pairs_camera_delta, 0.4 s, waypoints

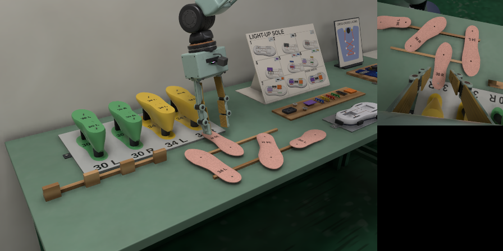R 88 -7 1136, 18 94 27, -79 31 -53, 65. Camera 570, 0 -89 -45

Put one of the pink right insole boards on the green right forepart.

position x=+2 y=+28 z=+15 rotation rx=-1.0 ry=-0.2 rz=+2.1
